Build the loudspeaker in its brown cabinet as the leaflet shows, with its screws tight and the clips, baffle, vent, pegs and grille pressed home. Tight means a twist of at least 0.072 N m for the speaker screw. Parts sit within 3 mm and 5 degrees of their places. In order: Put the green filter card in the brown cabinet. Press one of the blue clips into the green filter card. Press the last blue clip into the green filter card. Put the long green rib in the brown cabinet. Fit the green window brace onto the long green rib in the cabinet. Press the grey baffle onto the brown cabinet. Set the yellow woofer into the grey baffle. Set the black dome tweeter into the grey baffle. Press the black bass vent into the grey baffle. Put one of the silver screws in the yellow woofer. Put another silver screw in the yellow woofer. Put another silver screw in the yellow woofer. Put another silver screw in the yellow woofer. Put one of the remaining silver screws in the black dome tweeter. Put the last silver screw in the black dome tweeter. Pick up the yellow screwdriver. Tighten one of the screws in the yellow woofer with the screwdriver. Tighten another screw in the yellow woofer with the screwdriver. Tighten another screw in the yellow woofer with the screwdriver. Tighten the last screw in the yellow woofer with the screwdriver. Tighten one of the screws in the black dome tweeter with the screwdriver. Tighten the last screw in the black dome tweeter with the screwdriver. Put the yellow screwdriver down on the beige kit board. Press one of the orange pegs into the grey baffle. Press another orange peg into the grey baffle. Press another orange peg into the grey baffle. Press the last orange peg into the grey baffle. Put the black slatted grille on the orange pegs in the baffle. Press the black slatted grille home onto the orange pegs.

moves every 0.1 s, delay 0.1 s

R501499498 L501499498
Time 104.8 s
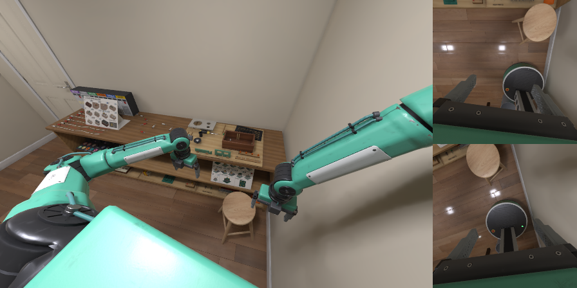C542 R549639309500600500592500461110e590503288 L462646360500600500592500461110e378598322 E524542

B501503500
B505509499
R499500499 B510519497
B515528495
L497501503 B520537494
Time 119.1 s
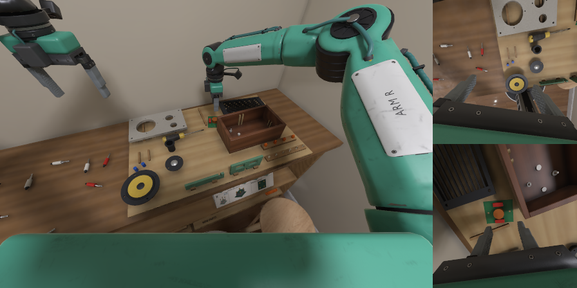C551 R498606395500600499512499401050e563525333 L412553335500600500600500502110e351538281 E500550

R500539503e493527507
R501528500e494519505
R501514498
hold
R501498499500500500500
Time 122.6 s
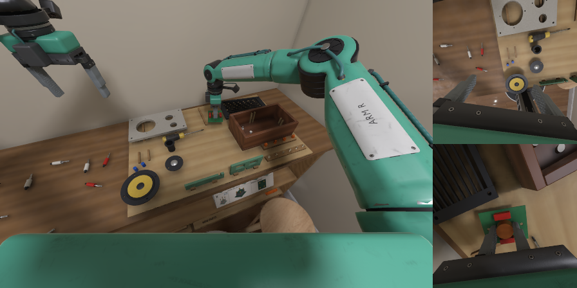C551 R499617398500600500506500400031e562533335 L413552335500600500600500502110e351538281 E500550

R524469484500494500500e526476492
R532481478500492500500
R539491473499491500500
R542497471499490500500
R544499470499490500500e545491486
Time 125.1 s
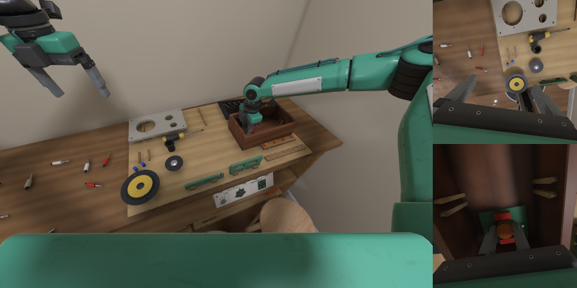C551 R535624373500600500537500407031e604530325 L412553335500600500600500502110e351538281 E500550

R501501499501499500508 L502507497500503500460e498499496
R501498499 L502516496500506500460e496499492
R501488499 L503528493501510500460e494506490
R501478498 L504540491500513500472e492515490
R501465491500499500500 L505547490500515500500e492518490
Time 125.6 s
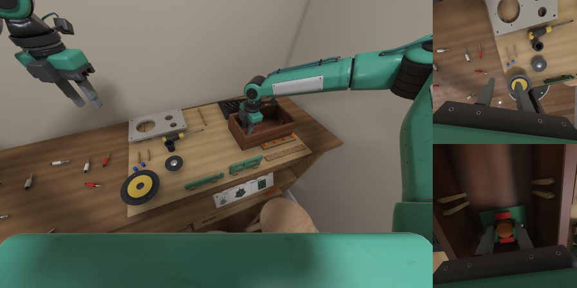C551 R535622373500600500538501407039e604529325 L413562334500600501600500491032e349539278 E500550

R502456482500498500500 L505549490500516499500e493519490
R503459469500495500500 L505549489500517499500e493517489
R504470457499493500500 L505549489500517500500
R505479449499492500500 L505549489500516500500
R505484446500492500500e518486480 L505550490500516500500
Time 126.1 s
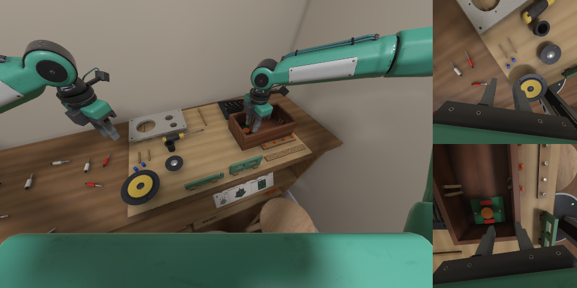C551 R536604359500600500545500410039e612518317 L415588329500600500593500462032e345548272 E500550

R505487444500492500500e517486479 L505550490500516500500
R504487443499491500500e517489480 L504549491501515499500
R504487443499491500500e516492481 L504548492501513499500
R504488446499492500500e514492483 L503545494500509500500
R504491457499494500500 L502535496500505500500
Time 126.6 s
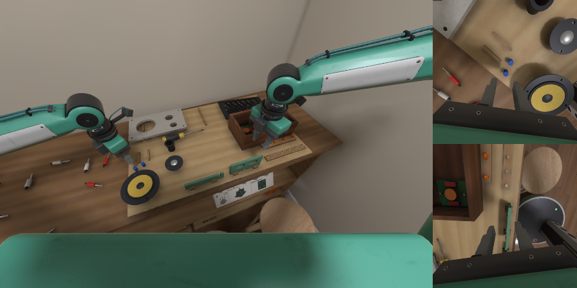C551 R539597330500600501558501418039e622511306 L417614325501600501580500440032e344556269 E500550

R503493470500495500500 L501523499
R502496484 L501511500
L501503500
R500500499499500500500
R500500499 L500499499
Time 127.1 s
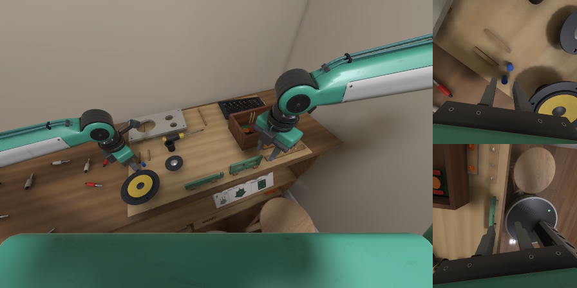C551 R540595320500600501562501422039e626510301 L418624325501600501578500438032e344559270 E500550

hold
hold
L501498498
L501498498
hold
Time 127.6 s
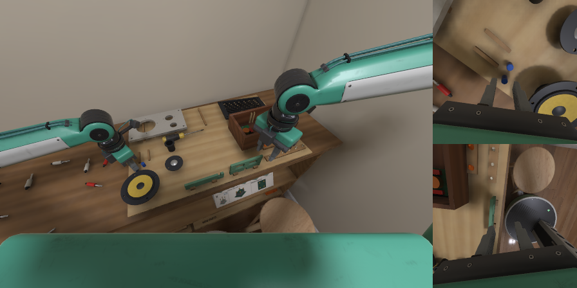C551 R539595320500600500562500422039e625510301 L418623324501600501578500438032e344559269 E500550

hold
L500505499
L500512499
L500516499
L500515500
L501509500
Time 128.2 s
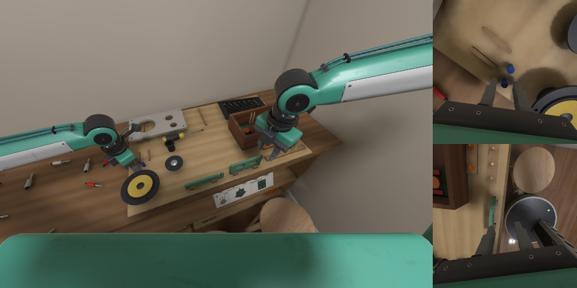C551 R539595320500600500562500422039e625510301 L417628324501600501578500438032e344560269 E500550

hold
L500499499
hold
L500499499500500500468
hold
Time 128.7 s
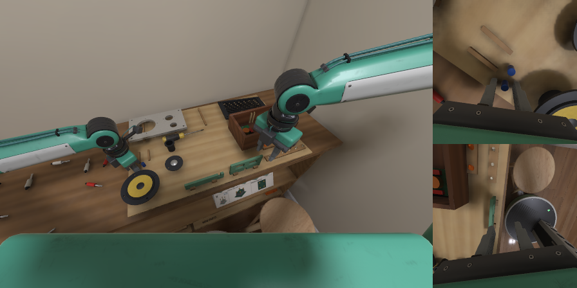C551 R539595320500600500562500422039e625510302 L417630324501600501578500438032e344561270 E500550

hold
hold
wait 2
L501497499
L501490499
L501480500
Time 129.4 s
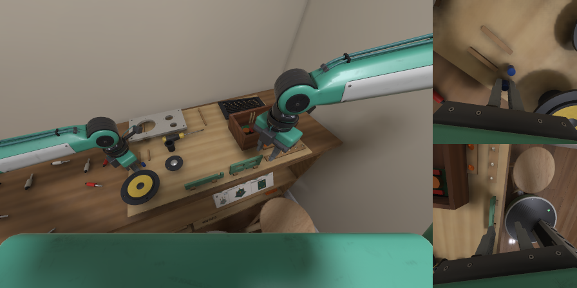C551 R539595320500600500562500422039e625510301 L417630324501600501578500438013e344561270 E500550

L504469501500499500500
L510463503500497500500
L523469510500494500500
L535480516500491501500
L544489521500489501500
